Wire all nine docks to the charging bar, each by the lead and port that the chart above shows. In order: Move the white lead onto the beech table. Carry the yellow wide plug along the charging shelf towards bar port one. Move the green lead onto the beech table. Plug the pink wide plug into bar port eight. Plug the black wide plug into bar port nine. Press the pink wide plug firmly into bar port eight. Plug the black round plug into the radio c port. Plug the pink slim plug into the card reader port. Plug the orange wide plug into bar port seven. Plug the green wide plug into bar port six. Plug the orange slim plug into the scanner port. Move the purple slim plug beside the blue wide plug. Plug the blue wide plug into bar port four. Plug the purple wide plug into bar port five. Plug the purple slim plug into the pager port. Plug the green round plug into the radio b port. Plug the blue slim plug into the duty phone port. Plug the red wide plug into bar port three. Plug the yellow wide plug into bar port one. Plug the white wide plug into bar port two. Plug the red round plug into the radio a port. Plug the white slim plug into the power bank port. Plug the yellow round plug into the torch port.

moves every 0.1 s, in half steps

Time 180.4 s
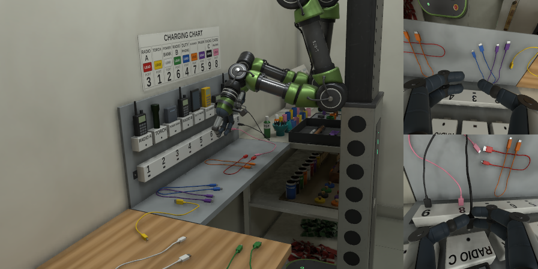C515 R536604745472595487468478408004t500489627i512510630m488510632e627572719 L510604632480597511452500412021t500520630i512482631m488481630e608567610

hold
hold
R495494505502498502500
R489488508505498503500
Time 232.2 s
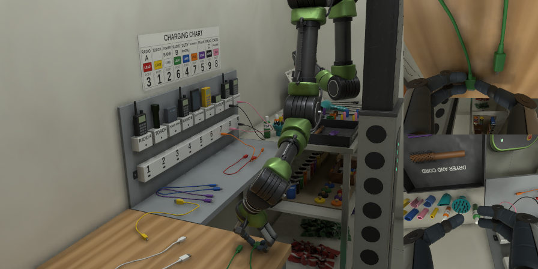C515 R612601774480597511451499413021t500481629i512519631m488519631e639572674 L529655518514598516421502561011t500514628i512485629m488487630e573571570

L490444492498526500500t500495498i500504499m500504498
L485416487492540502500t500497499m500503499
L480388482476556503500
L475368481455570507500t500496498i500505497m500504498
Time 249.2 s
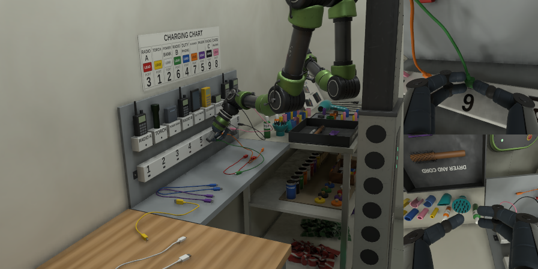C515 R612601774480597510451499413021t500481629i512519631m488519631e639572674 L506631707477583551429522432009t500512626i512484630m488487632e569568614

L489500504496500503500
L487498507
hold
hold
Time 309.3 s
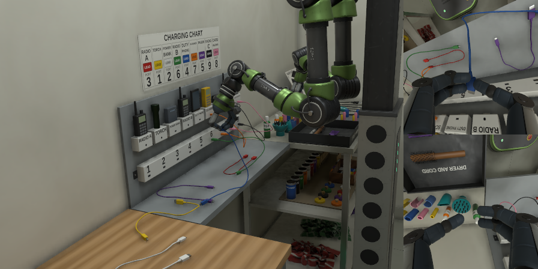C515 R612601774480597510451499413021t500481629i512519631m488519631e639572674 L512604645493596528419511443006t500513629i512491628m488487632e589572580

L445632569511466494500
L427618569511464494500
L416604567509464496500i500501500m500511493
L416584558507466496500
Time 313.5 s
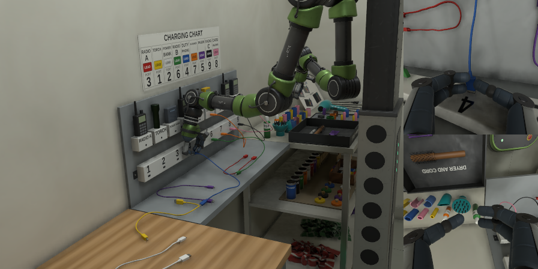C515 R612601774480597510451499413021t500481629i512519631m488519631e639572674 L484631666510593535440534427007t500513629i512490629m488487631e557567607

L489496506503500504500i500506497m500515490
L489496506493500508500m500516490
L489496508493498506500
L487496507500498500500
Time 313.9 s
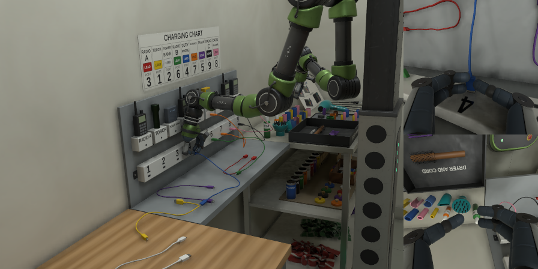C515 R612601774480597511451499413021t500481629i512519631m488519631e639572674 L484631666509593535440533427007t500512629i512490629m488487631e557567607

hold
L485496507502500500500
hold
hold
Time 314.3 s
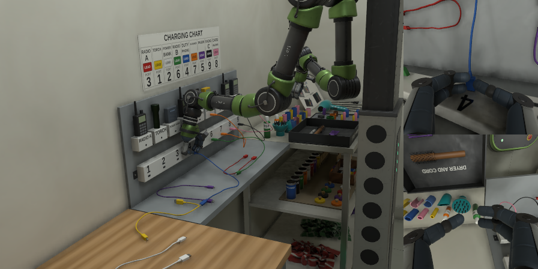C515 R612601774480597511451499413021t500481629i512519631m488519631e639572674 L483631666510593535440534427007t500512629i512490629m488487631e556567607

hold
hold
L491498506t500486491i500509496m500519487
L487498507t500485490i500510495m500520486
L486496509t500484490
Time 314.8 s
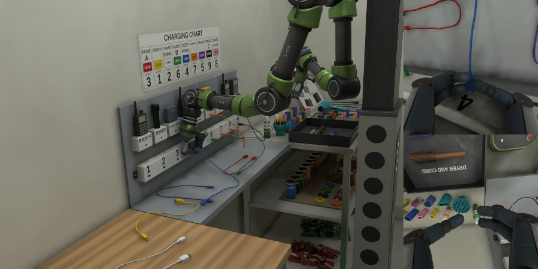C515 R612601774480597511451499413021t500481629i512519631m488519631e639572674 L483631666510593535440534427007t500512628i512490629m488487631e556567607

L484496510
L482496512t500483487i500512493m500518489
hold
L482498512
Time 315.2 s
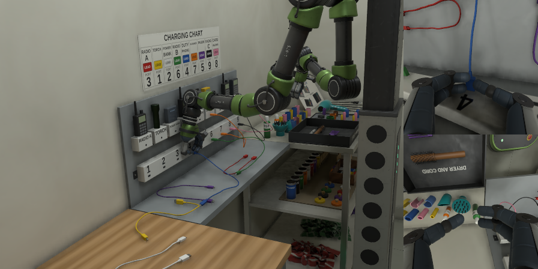C515 R613601774480597511451499413021t500481629i512519631m488519631e639572674 L483631666510593535440534427006t500512628i512490629m488487632e555566608

hold
hold
L482496512504500501500
L482494512506500499500
L484494512502500502500
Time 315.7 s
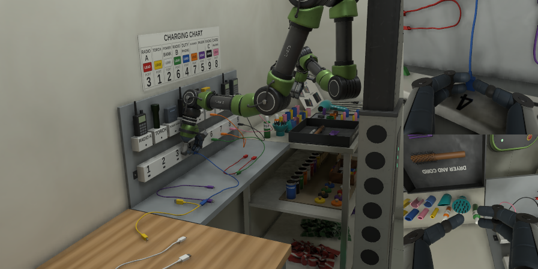C515 R613601774480597511451499413021t500481629i512519631m488519631e639572674 L483631666511593536440535428006t500512628i512490629m488487632e555566608

L484494513497498505500
L484494513495498507500
hold
hold
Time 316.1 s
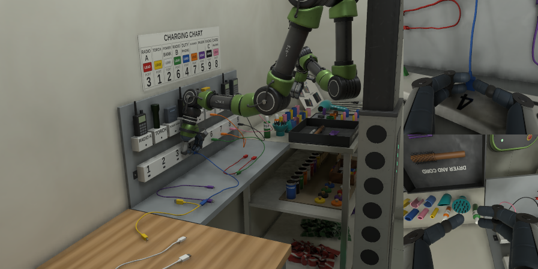C515 R612601774480597511451499413021t500481629i512519631m488519631e639572674 L483631666510593534441533427006t500512628i512490629m488487632e555566608

hold
L491496508
L498498502504500501500
L502498500
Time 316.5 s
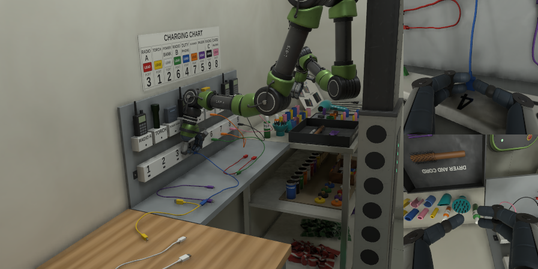C515 R612601774480597511451499413021t500481629i512519631m488519631e639572674 L483631666509593534441533427006t500512628i512490629m488487632e556567608

L504498499
L504498499
hold
hold
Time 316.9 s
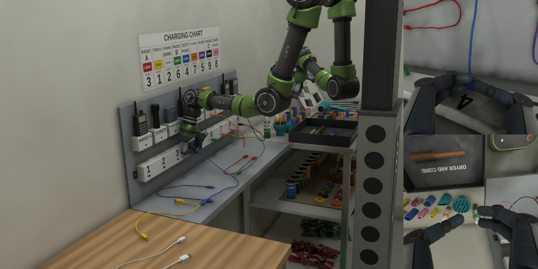C515 R612601774480597510451499413021t500481629i512519631m488519631e639572674 L483630666510593536441534427003t500511627i512495627m488486632e557567607

L500500502t500492495i500503499m500510495
L499500504t500501501i500495502m500501500
Lt500502501i500493503m500499500
Lt500504501i500492503m500497500
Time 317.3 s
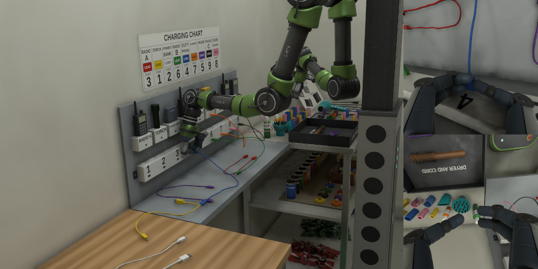C515 R612601774480597511451499413021t500481629i512519631m488519631e639572674 L483630666510593536441534427005t500512627i512494627m488486633e556567607

L500500502500500502500t500505501i500492502m500496500
L500498500501500504500t500507501i500490502m500494499
L503492495504500507500t500505501i500488503m500497499
L504486491506500509500t500503501i500490503m500498499
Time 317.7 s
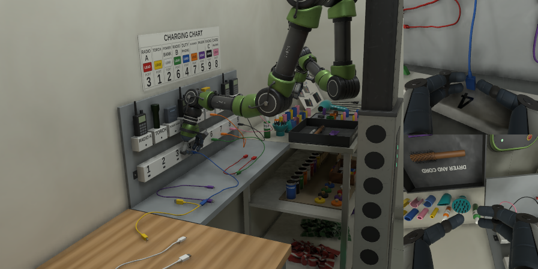C515 R612601774480597510451499413021t500481629i512519631m488519631e639572674 L483630666507593536440533428020t500519629i512482630m488481632e557567606

L509476486509500514500i500495502m500500499
L512472479510500516500i500500501
L515468476510500520500i500502500
L517472476510500520500
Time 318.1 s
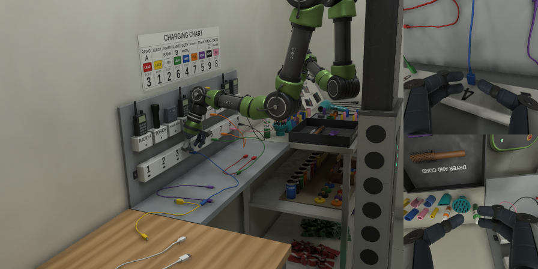C515 R612601774480597510451499413021t500481629i512519631m488519631e639572674 L484625663498591542436531429021t500519629i512481631m488481631e564570601

L513480483
L509490492506500507500
hold
hold
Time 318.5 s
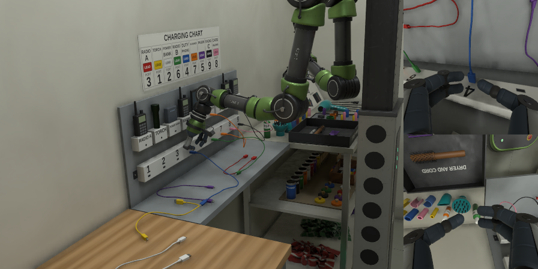C515 R612601774480597510451499413021t500481629i512519631m488519631e639572674 L485623662494589544435530430021t500519629i512481631m488481631e569571597

hold
L516492480500496500500
L533484462498488500500
L539482445496466501500
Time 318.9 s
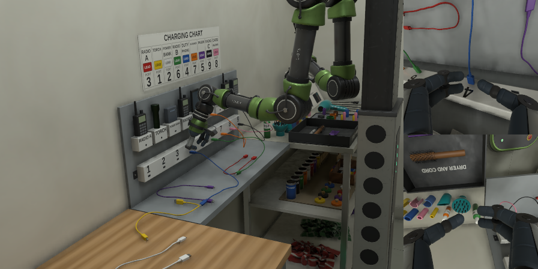C515 R612601774480597510451499413021t500481629i512519631m488519631e639572674 L487623659493590544437530429021t500519629i512481631m488481631e571572595

L536484437494444501500
L527490435492424500500
L522496438492414500500
L514500442492408500500
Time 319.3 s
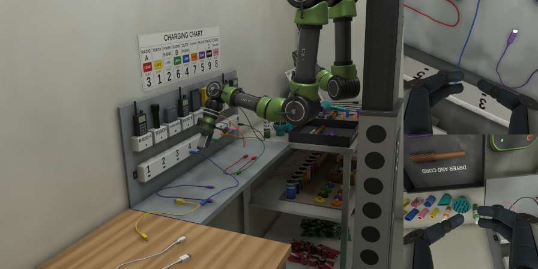C515 R612601774480597510451499413021t500481629i512519631m488519631e639572674 L492620647475591533475526407021t500519629i512481631m488481631e577572591

L509504445494406499500
L507504445500408502500
L507506443509410506500
L508508441519412510500
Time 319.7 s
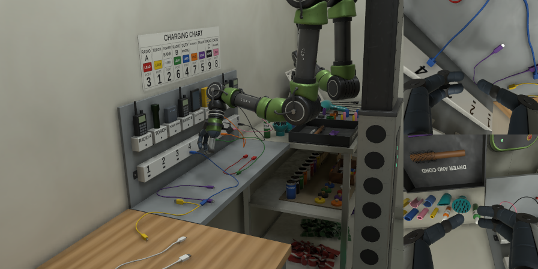C515 R612601774480597510451499413021t500481629i512519631m488519631e639572674 L493621639462591518520527406021t500519629i512481631m488481631e578572591

L506510441523412514500
L503510446527412513500
L502510451529412510500
L500510453528412506500
